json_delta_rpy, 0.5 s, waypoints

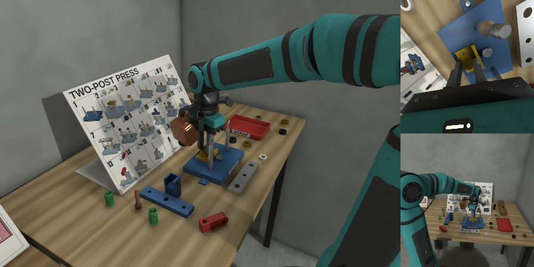R 403 -330 52, 0 0 -100, -87 49 0, 27. Camera 245 383 530, 20 -84 -51, -97 -24 1

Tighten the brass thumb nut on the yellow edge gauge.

{"arm": {"position": {"x": -0.3, "y": 0.0, "z": -0.2}, "rotation": {"roll": 0.0, "pitch": 0.1, "yaw": -68.5}, "grip": 0.15}}
